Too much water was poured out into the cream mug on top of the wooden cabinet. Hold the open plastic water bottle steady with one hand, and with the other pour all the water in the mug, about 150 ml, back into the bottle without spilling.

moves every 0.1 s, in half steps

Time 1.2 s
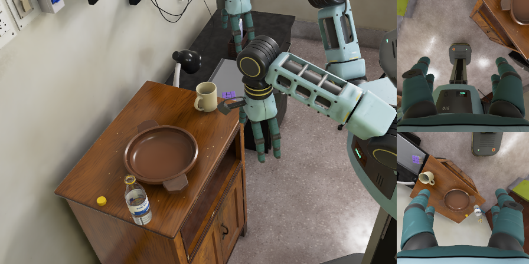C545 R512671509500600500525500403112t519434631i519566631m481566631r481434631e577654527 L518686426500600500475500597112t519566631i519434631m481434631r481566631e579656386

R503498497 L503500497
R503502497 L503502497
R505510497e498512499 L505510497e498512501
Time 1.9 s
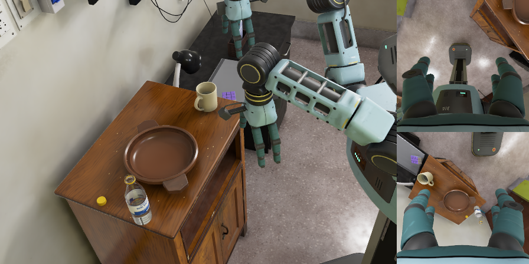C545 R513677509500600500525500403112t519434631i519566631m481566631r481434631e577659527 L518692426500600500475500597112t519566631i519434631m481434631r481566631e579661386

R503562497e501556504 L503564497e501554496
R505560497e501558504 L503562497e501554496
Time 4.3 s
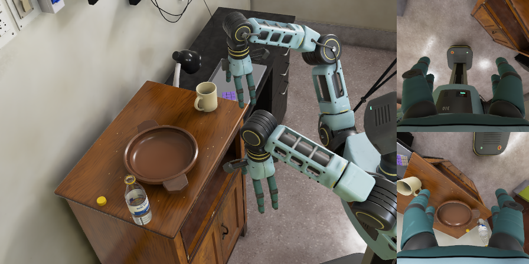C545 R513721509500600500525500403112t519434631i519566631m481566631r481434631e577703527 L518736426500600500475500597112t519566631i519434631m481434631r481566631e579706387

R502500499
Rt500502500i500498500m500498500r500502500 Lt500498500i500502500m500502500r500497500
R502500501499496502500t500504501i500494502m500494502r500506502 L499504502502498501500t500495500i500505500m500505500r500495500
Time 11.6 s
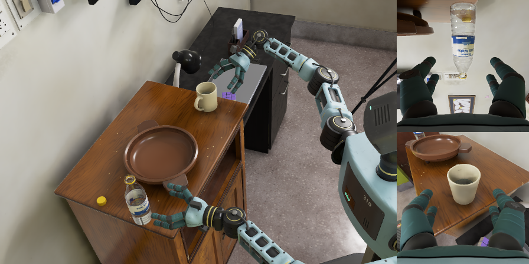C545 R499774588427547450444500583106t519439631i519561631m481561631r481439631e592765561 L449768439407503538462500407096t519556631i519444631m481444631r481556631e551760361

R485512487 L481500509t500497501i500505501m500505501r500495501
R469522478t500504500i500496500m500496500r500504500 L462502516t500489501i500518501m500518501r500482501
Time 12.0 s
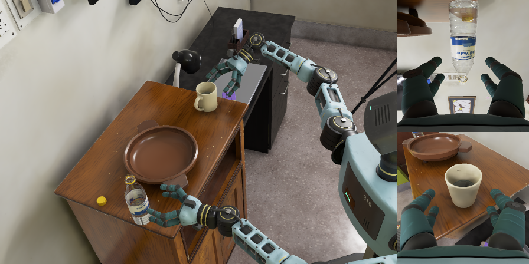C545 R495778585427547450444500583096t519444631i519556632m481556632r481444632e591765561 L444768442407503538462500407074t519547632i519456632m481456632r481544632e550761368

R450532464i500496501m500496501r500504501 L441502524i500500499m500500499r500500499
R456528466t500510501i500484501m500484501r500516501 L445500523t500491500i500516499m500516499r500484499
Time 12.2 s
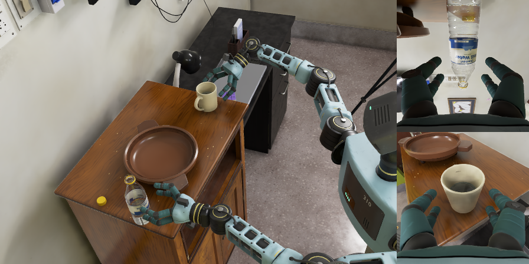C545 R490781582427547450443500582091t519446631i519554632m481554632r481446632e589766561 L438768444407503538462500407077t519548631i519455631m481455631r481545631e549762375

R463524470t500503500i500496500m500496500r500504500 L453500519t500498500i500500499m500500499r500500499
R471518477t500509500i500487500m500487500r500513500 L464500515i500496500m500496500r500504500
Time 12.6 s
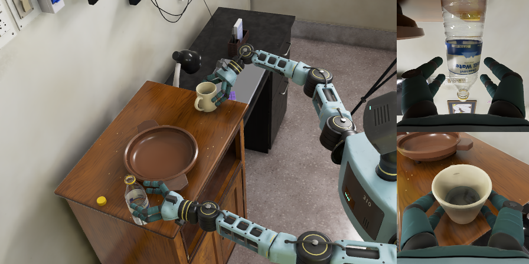C545 R484784578427547450444500583077t519453632i519546632m481544632r481456632e587766561 L431769447408503538462500407073t519545631i519456631m481456631r481544631e550763391

Ri500510498
Ri500504499 L503498497
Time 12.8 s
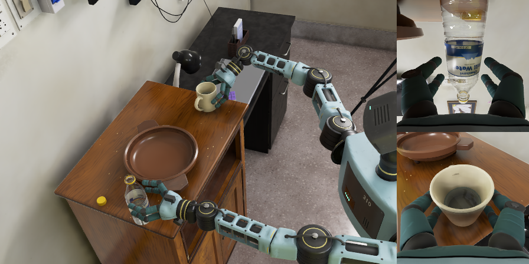C545 R484785578427547450444500583089t519447631i519552631m481551632r481449632e587766561 L430769447407503538462500407074t519545631i519455631m481455631r481545631e551764394

R501498496
hold
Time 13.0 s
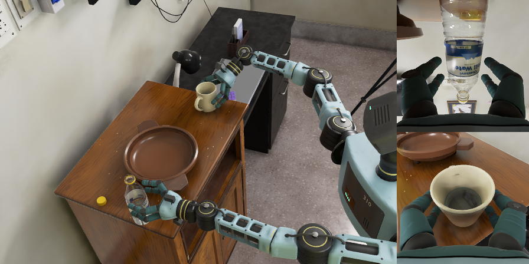C545 R484785578427547450444500583091t519447631i519554631m481553631r481447631e587766561 L430769447407503538462500407075t519545631i519455631m481455631r481545631e551764395

hold
hold
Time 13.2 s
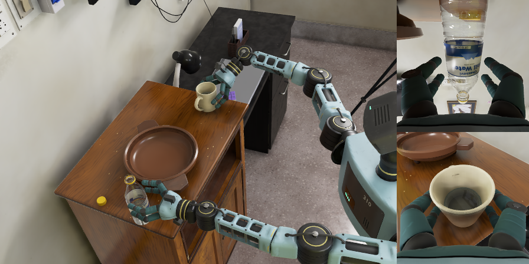C545 R483785578427547450444500583091t519447631i519554631m481553631r481447631e587766561 L430769447407503538462500407075t519545631i519455631m481455631r481545631e551764396

Rt500505500i500495500m500496500r500504500 Lt500496500i500504500m500504500r500496500
hold
Rt500505500i500495500m500496500r500504500 Lt500496500i500504500m500504500r500496500
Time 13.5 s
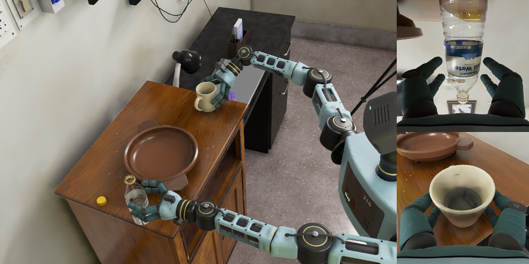C545 R483785578427547450444500583084t519450631i519551631m481550631r481450631e587766561 L430769447407503538462500407069t519543631i519457631m481457631r481543631e551764396

Rt500505500i500495500m500496500r500504500 Lt500495500i500504500m500504500r500496500
Rt500505500i500494500m500496500r500504500 Li500504500m500504500r500496500
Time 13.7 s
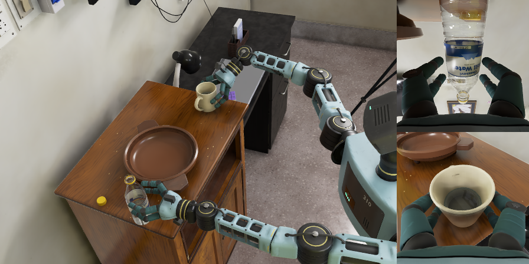C545 R483785578427547450444500583079t519453631i519548631m481549631r481451631e587766561 L430769447407503538462500407065t519540631i519459631m481459631r481541631e551764396

Rt500505500i500495500m500496500r500504500 Lt500495500i500504500m500504500r500495500
Rt500505500i500495500m500496500r500504500 Lt500495500i500504500m500504500r500496500
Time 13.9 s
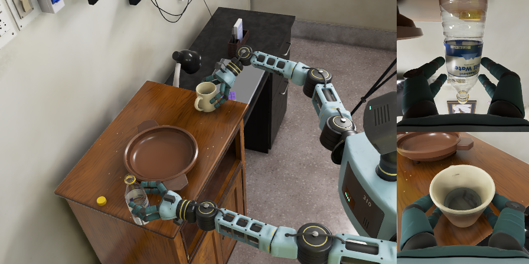C545 R483785578427547450444500583074t519456631i519545631m481546631r481454631e587766561 L430769447407503538462500407061t519538631i519461631m481461631r481539631e551764396

Rt500499500i500499500m500496500r500504500 Lt500499500i500505500m500505500r500495500
Rt500499500m500496500r500504500 Lt500501500i500500499m500500499r500500499
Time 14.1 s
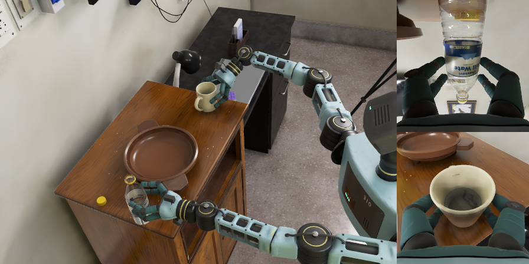C545 R483785577427547450444500583073t519456631i519545631m481545631r481455631e587766561 L430769447407503538462500407058t519537631i519462631m481462631r481537631e551764396

Rt500501500i500498500m500499500r500501500 Lt500496499i500505499m500505499r500495499
Rt500506500i500493500m500495500r500505500 Lt500494499i500506499m500506499r500493499
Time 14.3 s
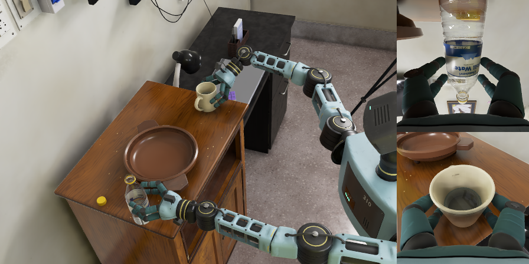C545 R483785578427547450444500583074t519455631i519545631m481544631r481456631e587766561 L430769447407503538462500407058t519537631i519463631m481462631r481537631e551764396

Rt500507500i500492500m500494500r500507500
Li500505500m500505500
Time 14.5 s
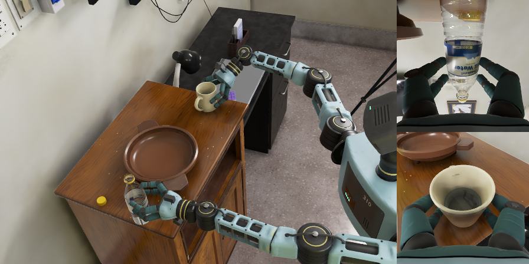C545 R483785578427547450443500583072t519456631i519544631m481544631r481456631e587766561 L430769447407503538462500407054t519535631i519464631m481464631r481535631e551764396

Lm500505500
Rt500505500i500492500m500494500
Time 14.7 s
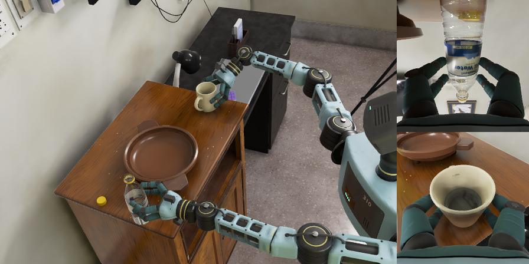C545 R483785578427547450444500583071t519457631i519544631m481544631r481457631e587766561 L430769447407503538462500407053t519534631i519465631m481464631r481535631e551764396

hold
hold
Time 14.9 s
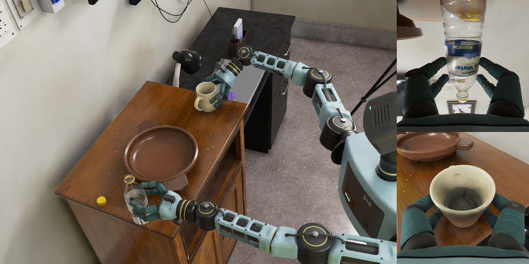C545 R483785578427547450444500583071t519457631i519544631m481544631r481457631e587766561 L430769447407503538462500407053t519534631i519465631m481465631r481535631e551764396

hold
R502486499t500507500i500489500m500491500r500509500
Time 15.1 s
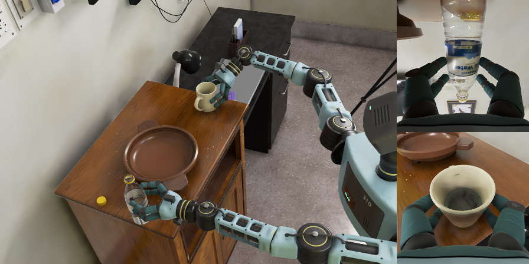C545 R483785578427547450444500583071t519457631i519544631m481544631r481457631e587766561 L430769447407503538462500407053t519534631i519465631m481465631r481535631e551764396

R501472496t500515499i500478498m500479498r500521498
R498450493500502500500t500523497i500466494m500467494r500533494
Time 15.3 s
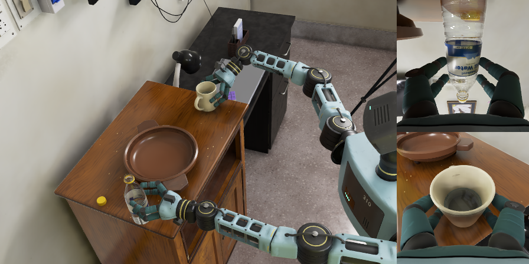C545 R483784578427547450444500583070t519457631i519544631m481543631r481457631e586765561 L430769447407503538462500407053t519534631i519465631m481465631r481535631e551764396

R492434485t500524496i500464493m500465493r500534493
R480420469500506500500i500464493r500534493
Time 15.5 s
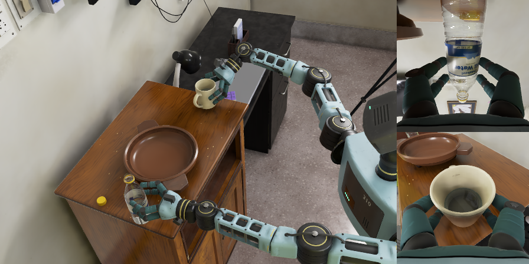C545 R483779577427548451444500583069t519458631i519543631m481542631r481458631e586765561 L430769448407503538462500407053t519534631i519465631m481465631r481535631e551764395

R468416453499508502500e482494499
R458418438503510503500t500523497e480498498
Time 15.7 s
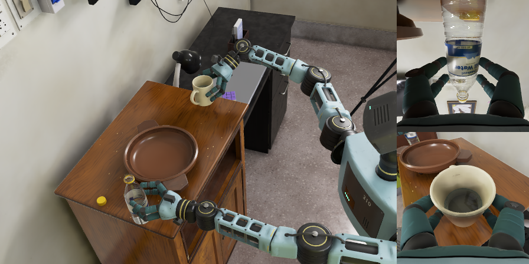C545 R480773574426548452446501584068t519458631i519543631m481542631r481458631e585764561 L430769447407503538462500407052t519534631i519465631m481465631r481535631e551764395

R452426428506510502500e479494500
R449434418510510503500e473490498
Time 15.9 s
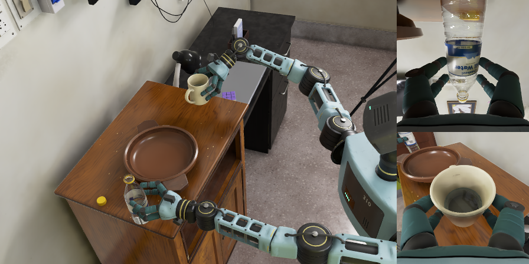C545 R476767569425548455448499586068t519458631i519543631m481542631r481458631e583764561 L430769447407503538462500407052t519534631i519465631m481465631r481535631e551764395

R447442411512510501500
R448448408514510502500
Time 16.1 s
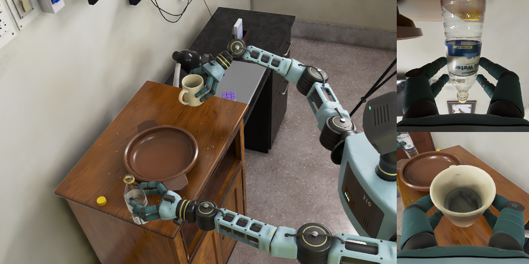C545 R471762562424550459451496587068t519458631i519543631m481542631r481458631e581763561 L430769447407503538462500407052t519534631i519465631m481465631r481535631e551764395

R449454406516510503500
R451458404518510503500
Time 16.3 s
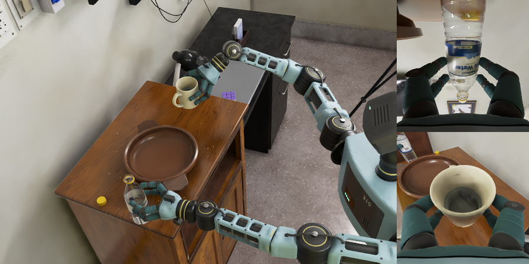C545 R466759554422551463453492588068t519458631i519543631m481542631r481458631e578761561 L430769447407503538462500407052t519534631i519465631m481465631r481535631e551764395

R452460402518510501500
R455462399520508502500
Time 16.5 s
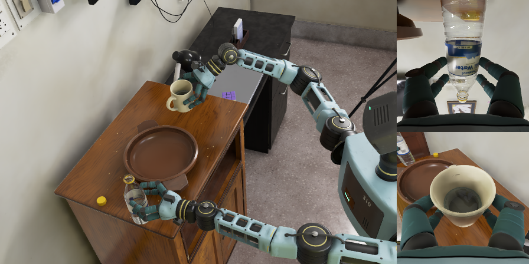C545 R462756547421553469456488589068t519458631i519543631m481542631r481458631e575760560 L430769447407503538462500407052t519534631i519465631m481465631r481535631e551764395

R455464397520508502500
R455468397520508502500
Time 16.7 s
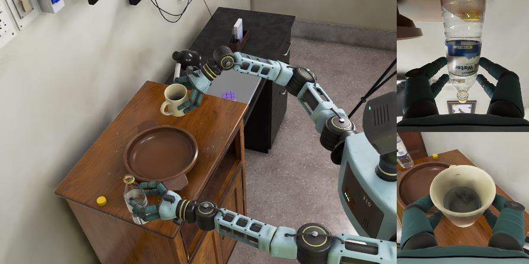C545 R458754539421555474458482589068t519458631i519543631m481542631r481458631e569759559 L430769447407503538462500407052t519534631i519465631m481465631r481535631e551764395

R458468396521508500500
R458470396521508500500
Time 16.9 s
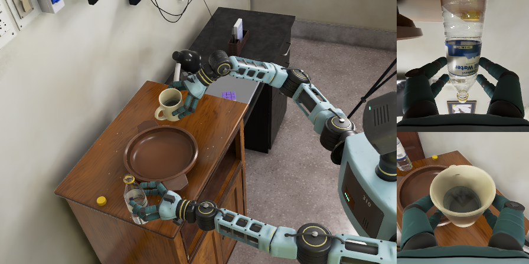C545 R454752531420557479460477589068t519458631i519543631m481542631r481458631e563758556 L430769447407503538462500407052t519534631i519465631m481465631r481535631e551764395

R460470394521508500500
R461472393521508500500e420476452
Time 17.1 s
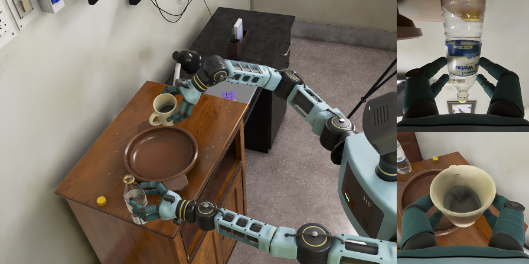C545 R450749522420558484462472588068t519458631i519543631m481542631r481458631e556757553 L430769447407503537462500407052t519534631i519466631m481465631r481535631e551764395

R463474393521508500500e419470443
R463476393521508498500
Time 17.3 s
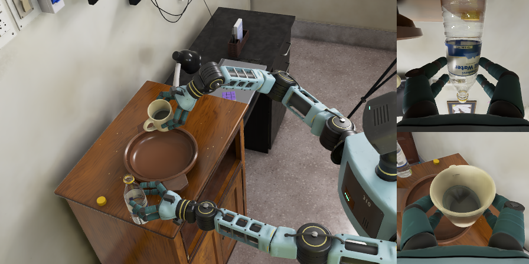C545 R447748514420559489464467587068t519458631i519543631m481542631r481458631e550755549 L430769447407503538462500407052t519534631i519466631m481465631r481534631e551764396

R465476392521508498500
R466476390521508498500
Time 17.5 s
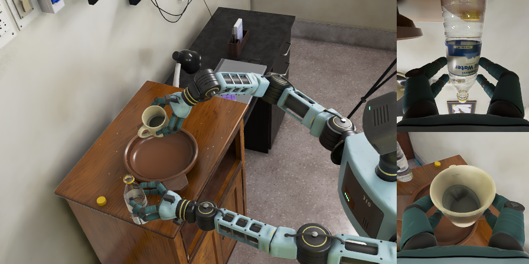C545 R443746505421561495466462586068t519458631i519543631m481542631r481458631e543752543 L430769447407503538462500407052t519534631i519466631m481465631r481534631e551764395

R468478390521508498500
R468480390521508498500
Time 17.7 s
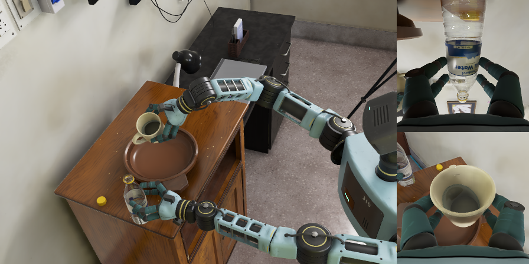C545 R440745496421561501467457584068t519458631i519543631m481542631r481458631e537749536 L430769447407503538462500407052t519534631i519466631m481465631r481534631e551764396

R470480391521508498500
R474482398521506498500
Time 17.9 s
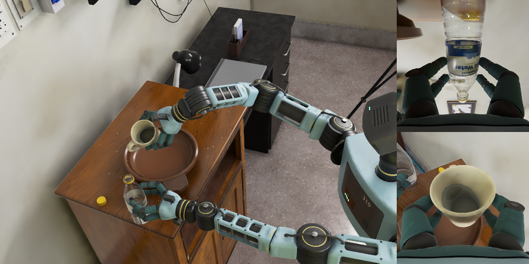C545 R437743488422562506469452582068t519458631i519543631m481542631r481458631e532746527 L430769447407503538462500407052t519534631i519466631m481465631r481534631e551764396

R477482408519506499500
R481484422515504498500
